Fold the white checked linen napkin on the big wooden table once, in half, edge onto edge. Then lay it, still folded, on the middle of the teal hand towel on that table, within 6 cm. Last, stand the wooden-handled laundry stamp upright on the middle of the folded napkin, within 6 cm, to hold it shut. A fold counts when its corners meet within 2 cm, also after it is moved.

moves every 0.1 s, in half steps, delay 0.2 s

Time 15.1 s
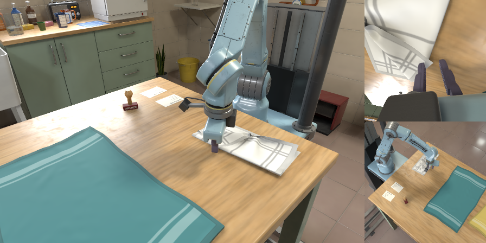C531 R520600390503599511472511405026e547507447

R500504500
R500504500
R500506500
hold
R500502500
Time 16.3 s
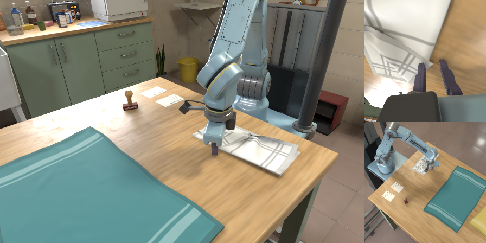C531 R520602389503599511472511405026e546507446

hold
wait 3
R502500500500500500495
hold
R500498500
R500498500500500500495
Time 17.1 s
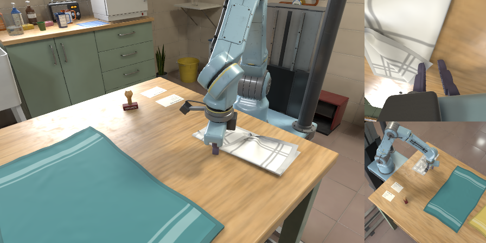C531 R520602389503599511472511405021e546507446

hold
R500500500500500500495
hold
R500500500500500500497
hold
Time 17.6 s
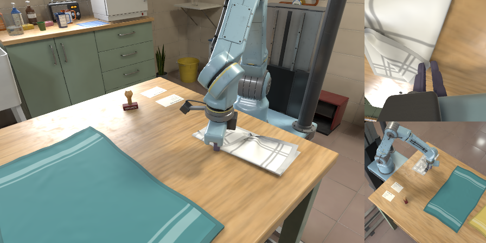C531 R520601389503599511472511405011e547507446

R500500500500500500494
hold
hold
hold
hold
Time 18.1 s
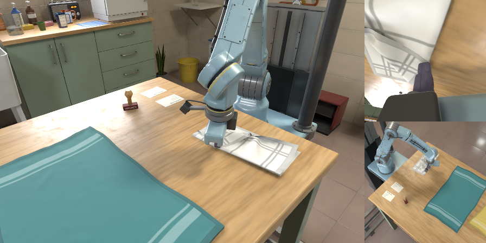C531 R520601389503599511472511405000e547507446

hold
R500502500500500500510
R502502500500500500513
R502502498
R499500494498500500514
R497500492
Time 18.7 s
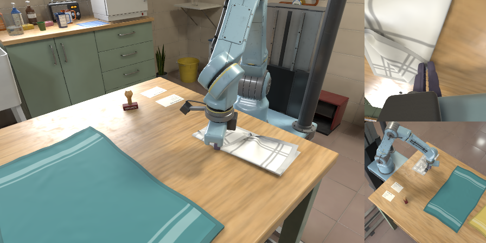C531 R521602389503599511472511405011e546507446

R497500492500500500505
R499500490
R499500490
hold
R498500496
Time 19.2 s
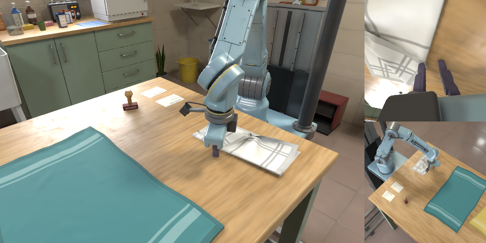C531 R520602387503599510472511405024e546508445

hold
R500500498
hold
hold
R501496508500500500497
R501494514
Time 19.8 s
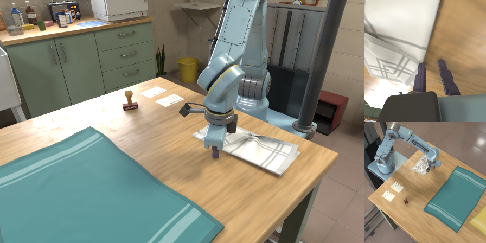C531 R520602386503599510472511405024e546508444

R501496514498500502500
R503502510
R503504508
hold
hold
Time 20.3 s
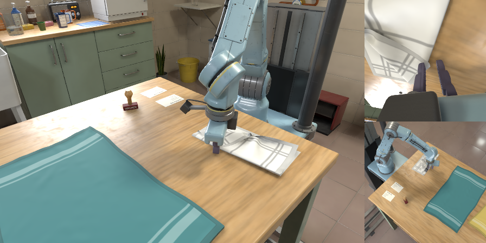C531 R520601389502600510472510404021e547507446

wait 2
R500502500
hold
R500504500
R500504500
R500504500
R500500500
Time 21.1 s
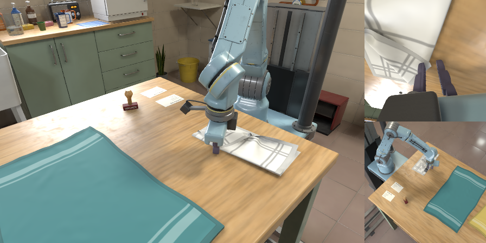C531 R520602389502600510472510404021e547507446

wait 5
R500500500500500500495
hold
hold
hold
R500500500500500500496
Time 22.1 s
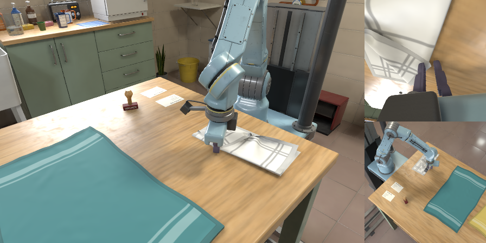C531 R520602389502600510472510404016e547507446

hold
hold
hold
R500500500500500500497
hold
hold
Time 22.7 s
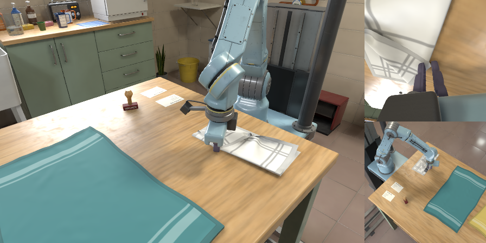C531 R520602389502600510472510404012e547507446

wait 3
R500500500500500500503
R500500500500500500503
R500500500500500500503
R500500500500500500496
hold
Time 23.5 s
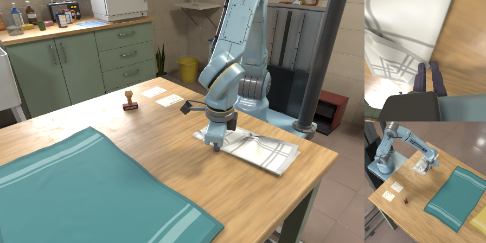C531 R520602389502600510472510404011e547507446

hold
hold
R500500500500500500495
hold
hold
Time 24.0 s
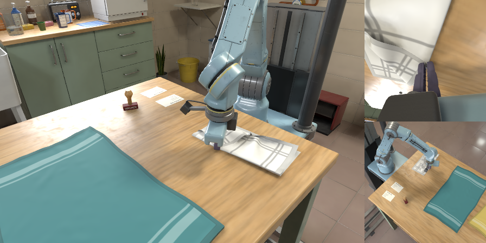C531 R520602389502600510472510404004e547507446

hold
hold
hold
hold
hold
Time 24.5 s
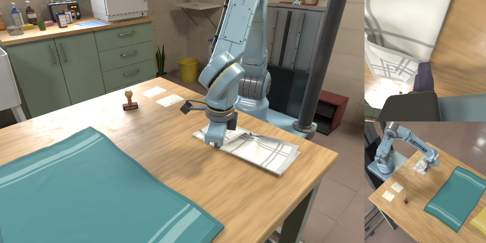C531 R520602389502600510472510404000e547507446

hold
hold
hold
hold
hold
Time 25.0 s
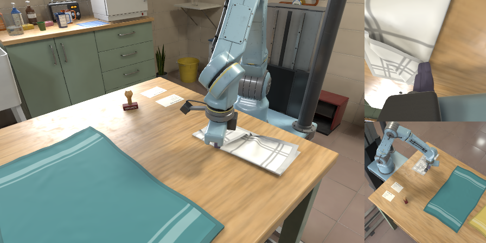C531 R520602389502600509472510404000e547507446

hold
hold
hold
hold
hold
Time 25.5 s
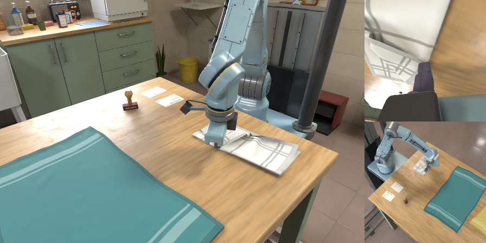C531 R520602389502600509472510404000e547507446

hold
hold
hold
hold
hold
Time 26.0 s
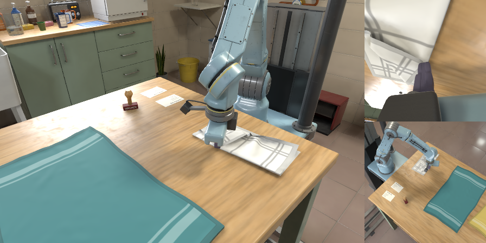C531 R520602389502600510472510404000e547507446

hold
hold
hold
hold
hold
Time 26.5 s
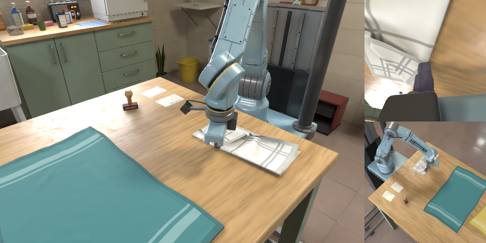C531 R520602389502600510472510404000e547507446

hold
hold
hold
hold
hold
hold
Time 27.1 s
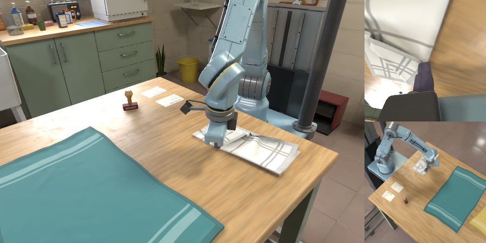C531 R520602389502600509472510404000e547507446

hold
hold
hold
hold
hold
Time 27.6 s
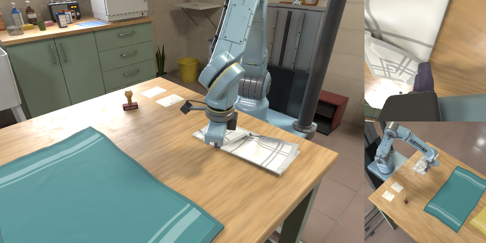C531 R520602389502600510472510404000e547507446

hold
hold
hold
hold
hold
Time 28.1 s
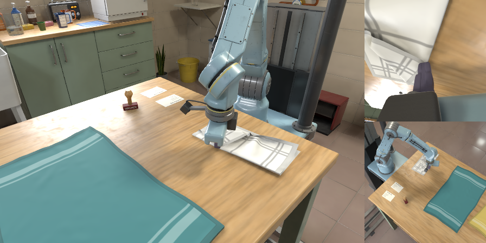C531 R520602389502600509472510404000e547507446

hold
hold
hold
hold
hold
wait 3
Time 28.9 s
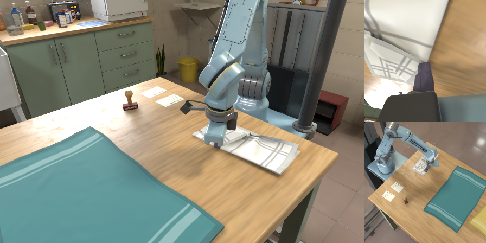C531 R520602389502600510472510404000e547507446

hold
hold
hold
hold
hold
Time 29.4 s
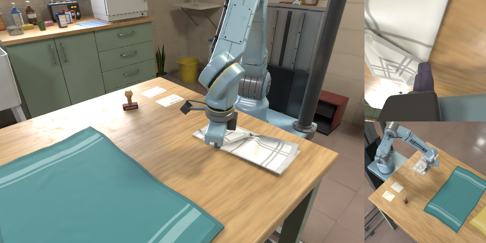C531 R520602389502600510472510404000e547507446

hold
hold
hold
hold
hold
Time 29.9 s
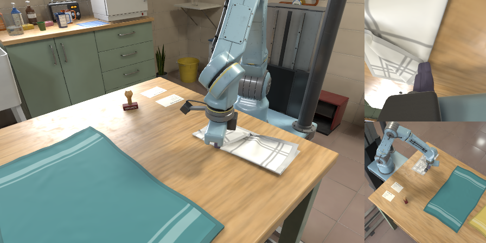C531 R520602389502600509472510404000e547507446

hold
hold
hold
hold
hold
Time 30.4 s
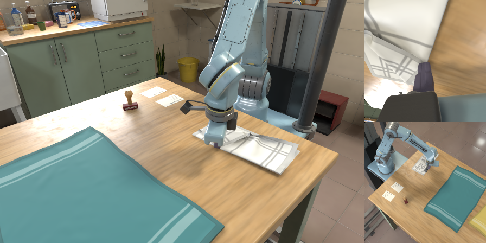C531 R520602389502600510472510404000e547507446

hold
R500494502500500498510
R500490504500500498519
R501488508
R501490512500502500519
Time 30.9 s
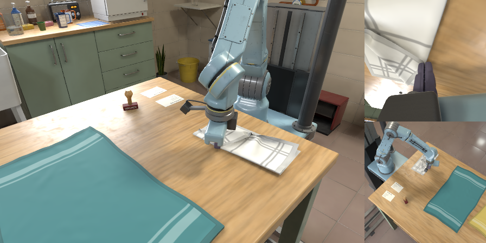C531 R520601389503599510472510404003e547507447

R499492514
R499494514
R501496510
hold
hold
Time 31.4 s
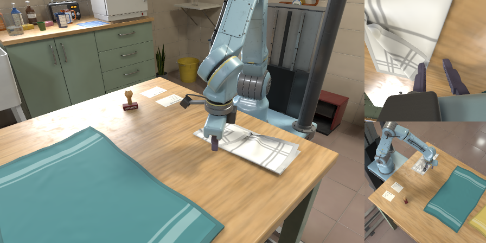C531 R520599392503600509471510405032e548505450

R500504502494502503500
R503506506488502503500
R503508508488500503500
R502508504490500503500
R502508502494500503500
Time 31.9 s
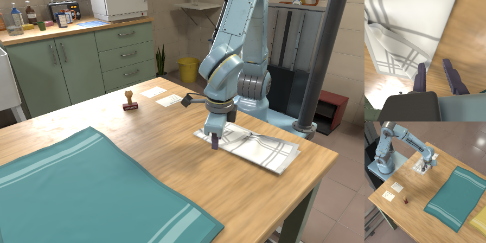C531 R521599394502600505470505405032e549504452

R500506502
R500506500
hold
hold
hold
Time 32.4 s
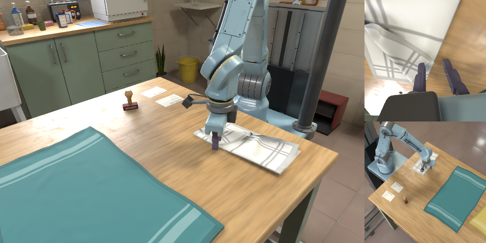C531 R521601394500600501470501404032e549504454

hold
hold
R500502500
hold
R500502500
hold
R500502500
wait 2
R500502500
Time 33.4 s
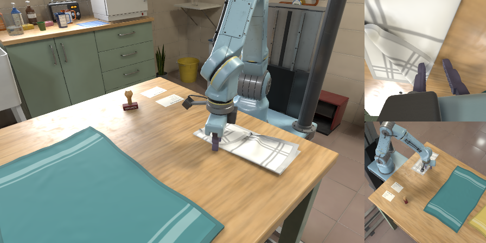C531 R521602394500600501470501404032e549504453

hold
hold
hold
R500502500
hold
hold
R500500500
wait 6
R500502500
R500502502
R502502504
R503502506
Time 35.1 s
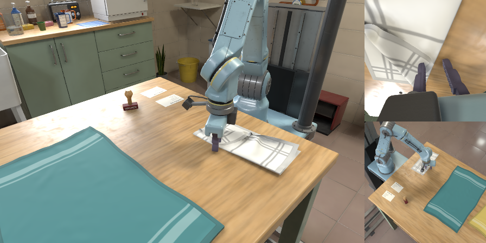C531 R521602394500600500470501404032e549504453

R503502506
R501502506
R501502506
hold
R500502502
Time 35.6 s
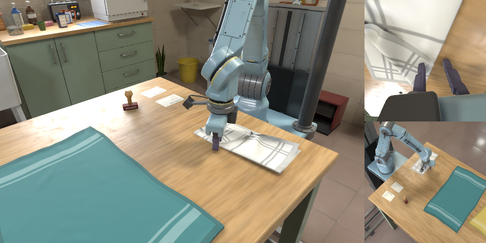C531 R521602396500600500470501404032e550504454

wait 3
R500500500
R500498500
R500498502
R502498504
R503500506
R503500506
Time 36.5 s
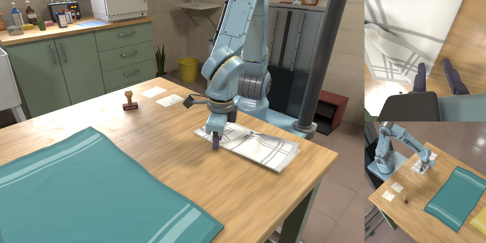C531 R522602396500600501470501404032e550503455

R501500506
R501500506
R500500504
hold
hold
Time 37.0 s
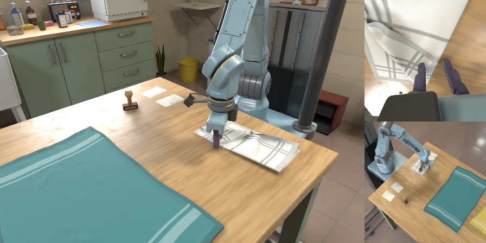C531 R522602398500600500470501404032e550503456

R499498494502502500497
R499494488504504498491
R499496484506504497500
R496500482508504497493
R497502484508504497500
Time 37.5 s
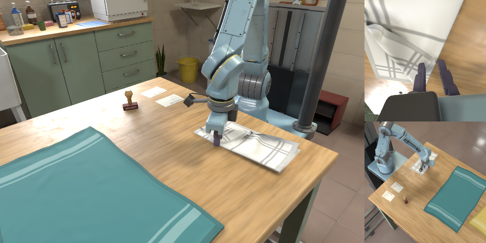C531 R522601396501600502469503405023e550503455

R497502486506504497500
R499500492504504500500
R500502496502502500500
R500500500
hold
